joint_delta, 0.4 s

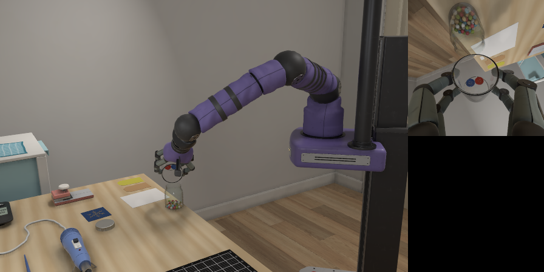R joints -75 70 -46 71 -3 61 32, 543 337 875, 43 -59 -69, 89 42 19, 58, tips 19 -37 146, 18 37 146, -18 35 146, -18 -35 146. Torso joints 543. Camera 124 1480 1297, 25 -93 -25, -97 -25 -3

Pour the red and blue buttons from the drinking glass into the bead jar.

R492525489471485534511485t500526493i500462488m500464488r500536488
